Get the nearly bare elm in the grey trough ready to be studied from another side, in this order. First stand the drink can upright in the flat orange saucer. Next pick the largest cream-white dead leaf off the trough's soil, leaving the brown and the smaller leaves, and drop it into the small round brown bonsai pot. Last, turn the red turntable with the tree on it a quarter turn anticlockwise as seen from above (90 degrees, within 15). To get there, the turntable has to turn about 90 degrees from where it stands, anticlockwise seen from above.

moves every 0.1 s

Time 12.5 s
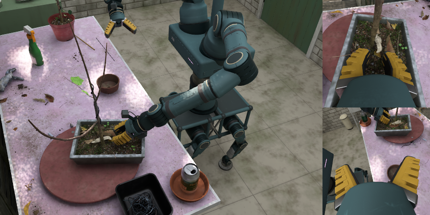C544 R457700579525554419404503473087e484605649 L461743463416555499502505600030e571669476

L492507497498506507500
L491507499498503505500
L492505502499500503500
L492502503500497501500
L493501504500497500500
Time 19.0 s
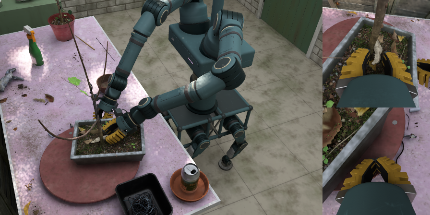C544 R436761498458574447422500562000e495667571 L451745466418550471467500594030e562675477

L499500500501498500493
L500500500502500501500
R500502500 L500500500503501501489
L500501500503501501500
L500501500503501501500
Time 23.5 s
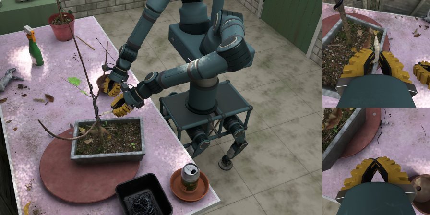C544 R446742529457577453426500567000e511638573 L457731491420557480472495596013e564656479

R512483549501503499510 L489500549500504491500
R511484549501503499508e514476510 L490500548500505491500
R509484549502504499511 L490501548501505491500
R507485550502504499500 L490501548501504492500
R505485550501504499507 L490501549500504492500
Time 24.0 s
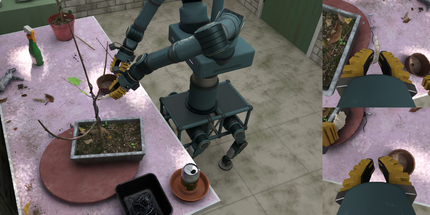C544 R451733556455578457431500572010e518624580 L452732517429569486479498598013e544647487

R503485551501504499500 L490501550500505491500
R500485551501505499511 L490500549501505491500
R498486551501505499500 L489500549501505491500
R496486550501505499509 L490501548500505491500
R495487550501505499500 L490504546500504492500
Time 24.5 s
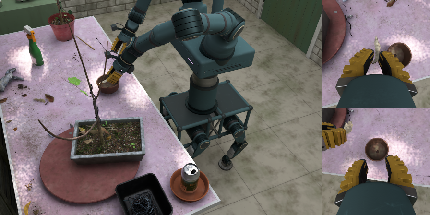C544 R451725584453580462437500578042e515613591 L446732544440580493488500599013e525641500

R494487551501505499510 L491507544501504492500
R493487552501505499500 L492514541501503492500
R493487551501505499510 L493519536501503492500
R493487550501505499500 L495524530500502493500
R493486551501505499510 L496527525500501494500
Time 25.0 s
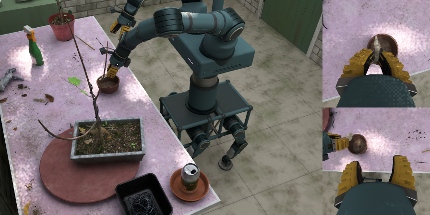C544 R447717611451581467445500583071e507603609 L442742563452588496493500600013e509646512

R493487550501505499500e492486538 L498528519501501495500
R493487551501506499508e495487539 L499529514501501496500
R494488546501505499500e497488539 L499523509500500497500
R495489542501504500503e499489538 L499516507500500498500
R496492531501503500500e500492528 L500508504500500499500
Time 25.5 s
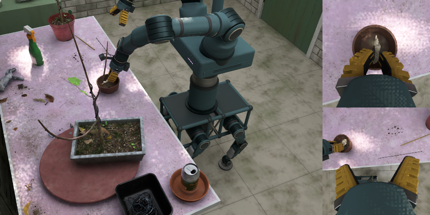C544 R444711634450582472451500587087e504596630 L441754570457590497494500600012e501656518

R498495519500502500500e501496517
R499497508e501498507
R499499502500501500500
hold
hold
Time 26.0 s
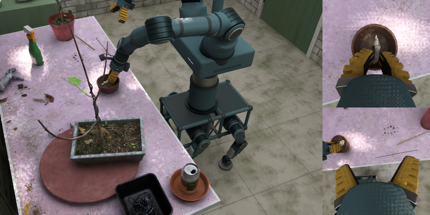C544 R443710640449582473454500589087e504595635 L441754570458590497494500600012e501657518

hold
hold
hold
L500499500
hold
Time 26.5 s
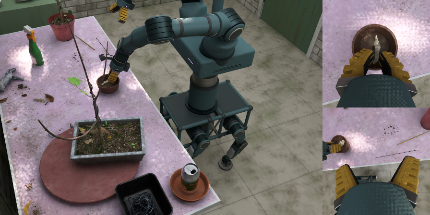C544 R443710640449582473453500589087e504595635 L441754570457590497494500600012e501657518

hold
hold
L500500500500500500520
hold
hold
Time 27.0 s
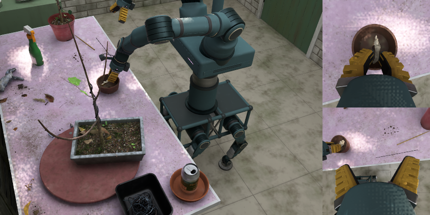C544 R443710640449582473453500589087e504595635 L441754570457590497494500600021e501657518

hold
hold
hold
hold
hold
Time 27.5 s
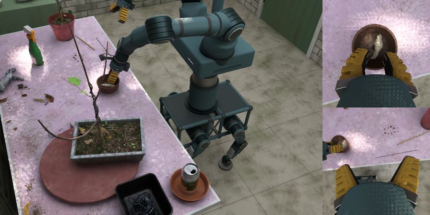C544 R443710640449582473453500589087e504595635 L441754570457590497494500600033e501657518

hold
L501494499
L504487498
L508476497
L511467494e517473490
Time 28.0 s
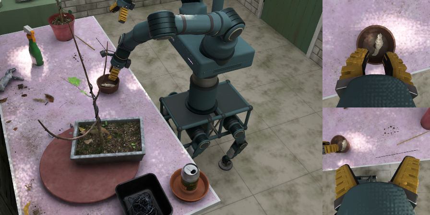C544 R443710640449582473453500589087e504595635 L444746569457590497494500600033e503652517

L513463485500500501500
L515464475500500503500
L514474464500500505500
L513485455499499507500
L511493451499499507500
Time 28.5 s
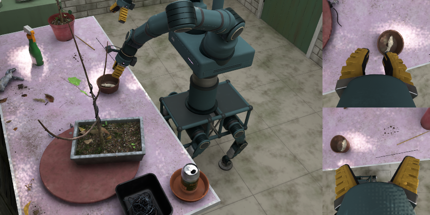C544 R443710640449582473453500589087e504595635 L451732551450586496493500600033e519637507

L511497449500499508500e537498472
L511498449500499508500e537502473
L510498449499499508500e537503475
L510498449499500508500
L510499450500500508500
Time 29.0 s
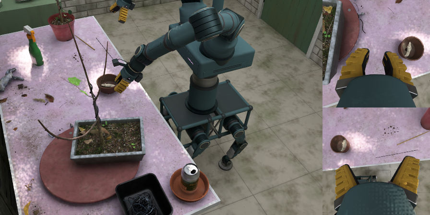C544 R443710640449582473453500589087e504595635 L457731523438578495492500600033e539637493

L510498448499499509500
L510498450499499508500
L510499450500499508500
L509499450500499508500
L508502451499499508500
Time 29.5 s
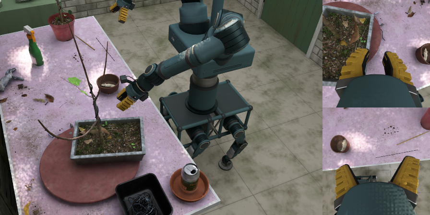C544 R443710640449582473453500589087e504595635 L463730496427568493490500600033e560643484

L506505453499499507500
L503509456500500505500
L499512459500500504500
L496516463
L495517469
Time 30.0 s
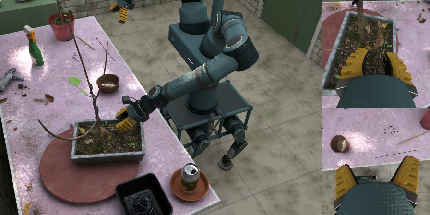C544 R444710639449582473453500589087e504595635 L463737473422562492490500599033e569655479

L495514477499500501500
L496509487
L499505494
hold
L500500500
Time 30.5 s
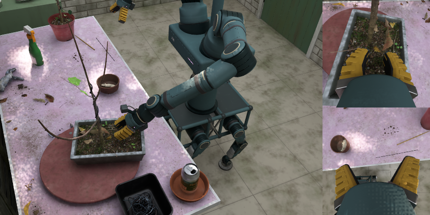C544 R443710640449582473453500589087e504595635 L462740468421561492490500600033e568660478

hold
L500500500500500500493
L499501501500502500500
L498503501500505501485
L497505501501508503500
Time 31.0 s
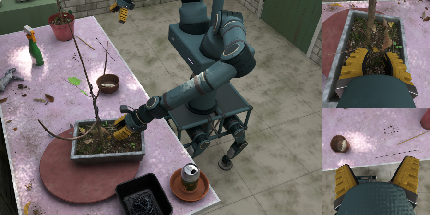C544 R443710640449582473453500589087e504595635 L461741468420560496495500600032e568661478

L497506502501510504477
L497506503501511504500
L496506502500511504493
L497506502500511504500
L496506502501511503495
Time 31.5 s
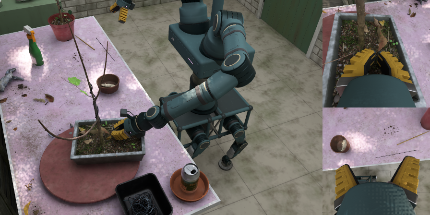C544 R443710640449582473453500589087e504595635 L459744470417555513515499599001e569671476

L494506501501508502500
L493506500500504502500
L495504500
hold
hold
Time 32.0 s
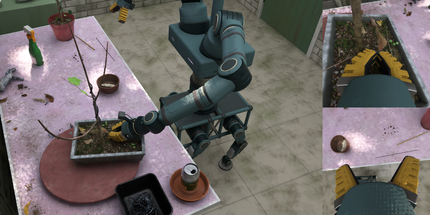C544 R443710640449582473453500589087e504595635 L457746470417553518521500598000e567675476

hold
hold
L499500499
L498500499
L497500499
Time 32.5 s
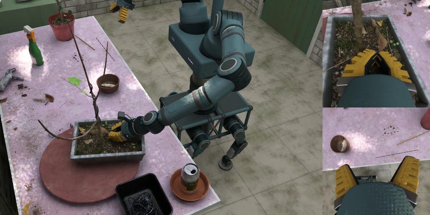C544 R443710640449582473453500589087e504595635 L456746469417553518521499598000e567675476

L496500499
L496500499
L496500499
L496500499
L497500499
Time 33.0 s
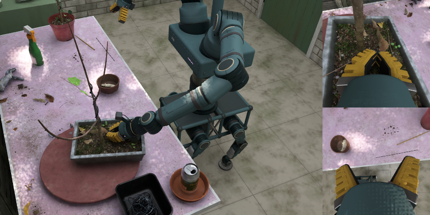C544 R443710640449582473453500589087e504595635 L454746469417553518521500598000e565676476

L497500500
hold
hold
hold
hold
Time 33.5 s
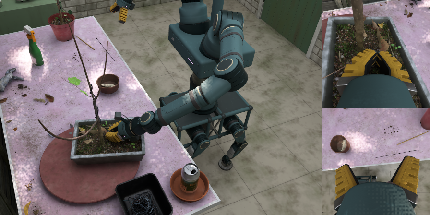C544 R443710640449582473453500589087e504595635 L454746469417553518521500598000e564676476

L504498500500498499500
L509495500500496497500
L511492499500494494500
L511490498499492491500
L510489498499491490500
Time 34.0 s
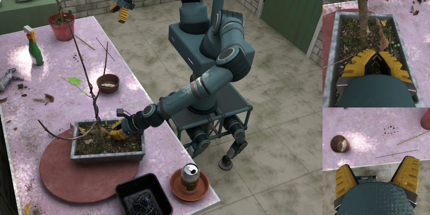C544 R443710640449582473454500589087e504595635 L458743468421561509510499599000e564665477

L511488497499490489500
L510488497499490489500
L509489497499491490500
L507492497499493492500
L505495498499495495500
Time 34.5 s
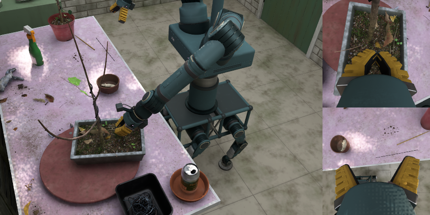C544 R443710640449582473453500589087e504595635 L463737467432573496494500600000e556644484

L502497499
hold
hold
hold
hold
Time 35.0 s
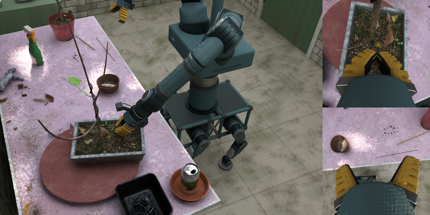C544 R443710640449582473453500589087e504595635 L464737467433574495493500600000e555642485

L499501501500502500500
L498502501501504502500
L496505502501507503500
L496507502501510504500
L495507503501511505500
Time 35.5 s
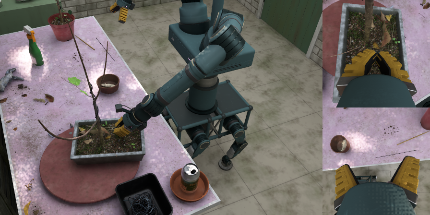C544 R443710640449582473453500589087e504595635 L462739468430571505506499600000e557648483

L495506502501511506500
L495506502501511506500
L495506502501512505500
L495506503501512505500
L495507503501511505500
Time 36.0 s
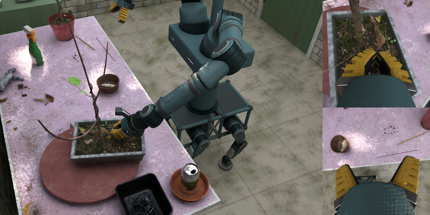C544 R443710640449582473453500589087e504595635 L459743469426563522527499596000e560660479

L495507503502510505500
L494507502502509505500e501523497
L493507501501506504500e499520498
L493507501e497515499
L493504501500501501500e496509500
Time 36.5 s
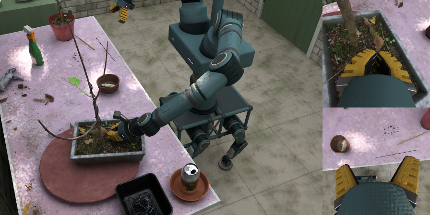C544 R443710639449582473453500589087e504595635 L456746470425558531538499593000e559671477

L495502500500500501500e495505500
L496500499
L496500499
L496500500
L496500500
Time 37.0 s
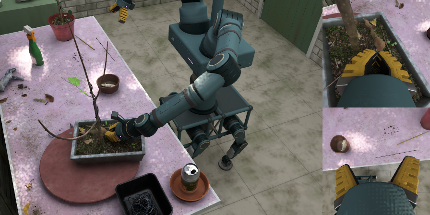C544 R443710640449582473453500589087e504595635 L453746470424557531538499593000e557672478

L497500500
L498500500
hold
hold
hold
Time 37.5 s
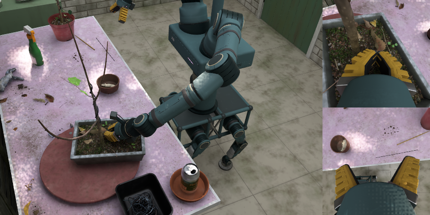C544 R443710640449582473453500589087e504595635 L452746470424558531538499593000e556672478

L503499499500499499500
L506497498499497497500
L509494497498495495500
L510492497498493494500
L510491496498490493500
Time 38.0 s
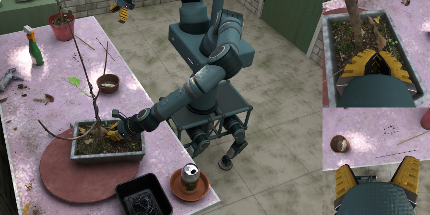C544 R443710640449582473454500589087e504595635 L457744468427564523529499596000e557665478

L509490496499489492500
L509489495499488492500
L509489494498488493500
L509490495498488493500
L509491496498489493500
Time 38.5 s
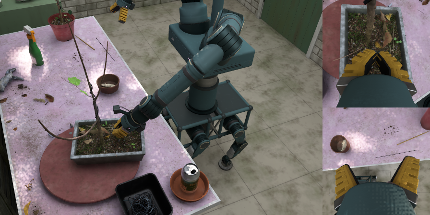C544 R443710639449582473453500589087e504595635 L462738466433574505507499600000e555648483

L506493497499492495500
L504495497499495497500
hold
hold
hold
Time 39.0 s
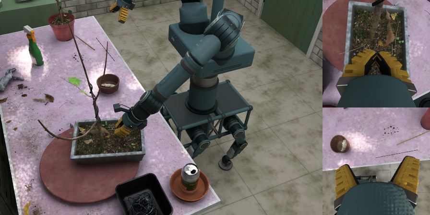C544 R443710640449582473453500589087e504595635 L463736465436576500501500600000e552641486

hold
hold
L500501500
hold
hold
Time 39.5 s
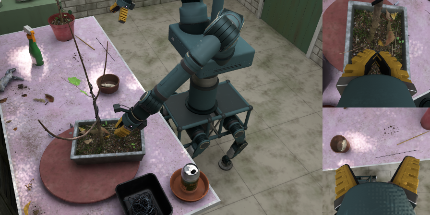C544 R443710640449582473453500589087e504595635 L463737465436576500501500600000e552641486

hold
L500499494500498499500
L500498485500496499500
L501495471501493499500
L502494459501491498500
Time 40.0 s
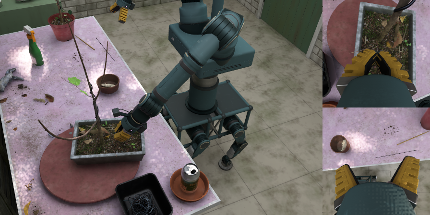C544 R443710640449582473453500589087e504595635 L463735456437578496493500600000e551641487

L502493450500488497500
L501494447500487497500
L497499448500487497500
L493506451500487498500
L486517463500488498500
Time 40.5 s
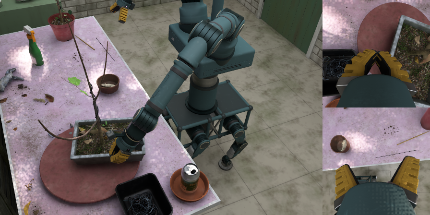C544 R444710640449582473453500589087e504595635 L462735429443581483470500595000e540647488

L480526474500489499500
L477530486500491499500
L477532492499492499500
L479531496499494500500
L482529497500495500500
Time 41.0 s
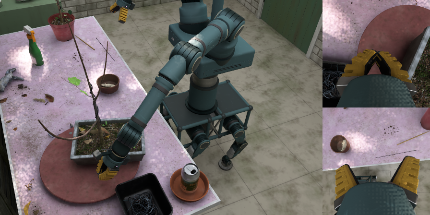C544 R443710640449582473453500589087e504595635 L450751422448581475457500590000e525669491

L488526498
L491521500
L495516500499499500500
L497511500
L499506500
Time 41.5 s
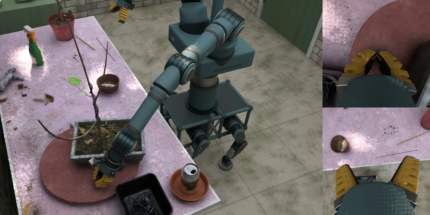C544 R443710640449582473453500589087e504595635 L447760422449582474455500589000e520684494

hold
L500500500
hold
hold
L500501500
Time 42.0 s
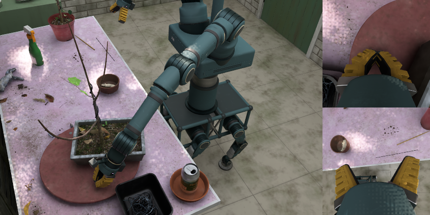C544 R443710640449582473453500589087e504595635 L447760422448582474455500589000e520684494

L500502500
L500503500
L501503500
hold
L501503501
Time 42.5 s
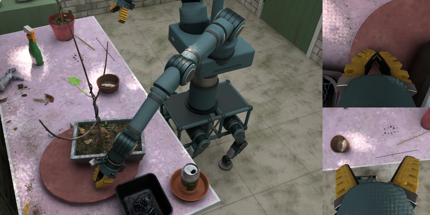C544 R443710640449582473453500589087e504595635 L447761422448581473455500589000e520685494

L502503501
L502503501
L503503501501499500500
L503503502
L504503502
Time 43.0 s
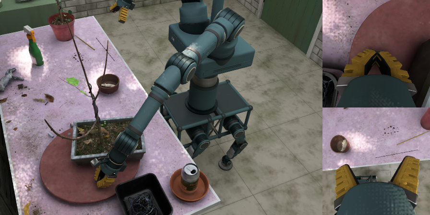C544 R443710640449582473453500589087e504595635 L448761423448581473454500589000e521683493

L504503502500499499500
L505503503
L506503504500499500500
L506503504
L506503504501499499500
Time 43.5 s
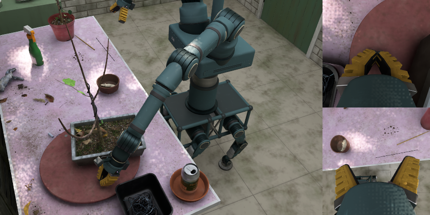C544 R444710640449582473453500589087e504595635 L451761424449581472452500588000e522677492

L506503504501499499500
L506503504500499499500
L507503505500498500500
L507503505
L507503505500499499500
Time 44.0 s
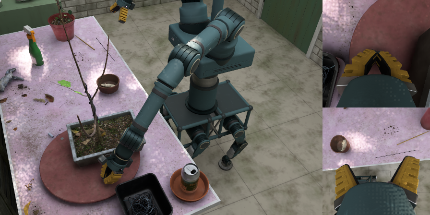C544 R444710640449582473453500589087e504595635 L454761427450582471449500586000e523672492

L507503505500499499500
L507503506501498499500
L506503506
L506503506500499499500
L506503506500498500500
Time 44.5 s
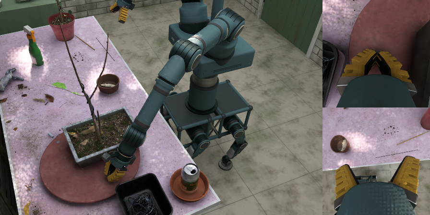C544 R443710640449582473453500589087e504595635 L457761430452582469446500584000e524667492

L506503506
L505503506501499499500
L505503506501499499500
L505503506500498499500
L506503507
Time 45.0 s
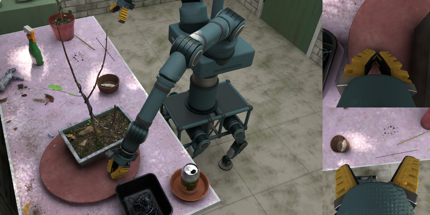C544 R443710640449582473453500589087e504595635 L459761433453582468444500583000e525663492

L505503507500499500500
L505503507501498500500
L505502506
L505502507500499499500
L505503507500498499500
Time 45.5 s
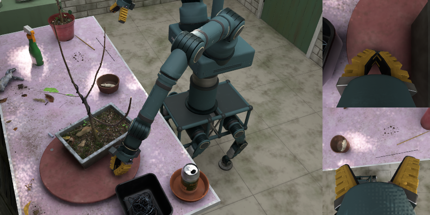C544 R443710640449582473453500589087e504595635 L462761436454583467442500581000e526659492

L504503507
L504503507501499500500
L504502507501498500500
L504502507
L504502507500499499500
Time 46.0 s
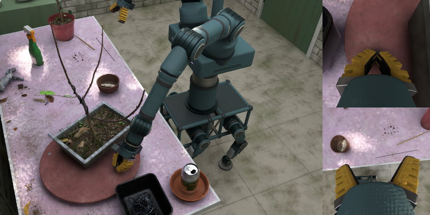C544 R443710640449582473453500589087e504595635 L464761440456583466439500579000e526657493

L503503507500498499500
L503502508
L503502508501499500500
L503502507501498500500
L503502507
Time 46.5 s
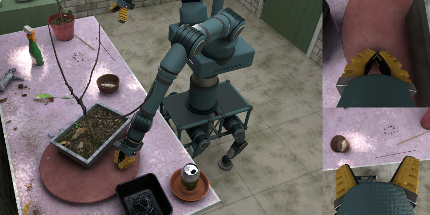C544 R443710640449582473453500589087e504595635 L465761444457583465436500577000e526654494

L502502508500498499500
L502502508
L502502508500499500500
L502502508501498500500
L502502508501498499500
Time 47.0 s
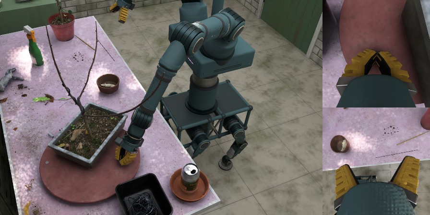C544 R444710640449582473453500589087e504595635 L466761448459584464434500575000e525652495

L501502508500498499500
L501502508
L501502508501499500500
L501502508501498500500
L501502508
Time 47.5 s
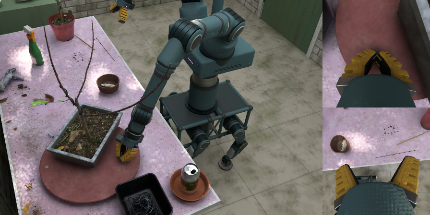C544 R443710640449582473453500589087e504595635 L466761452460584463431500573000e524650497

L500502508500498499500
L500502508
L500502509501499500500
L500502508501498500500
L500502508
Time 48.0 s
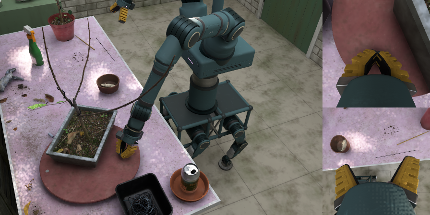C544 R444710640449582473453500589087e504595635 L466761456462584462429500570000e522648499

L499502508500498499500
L499503508
L499502508501499500500
L499502507501498500500
L499503507
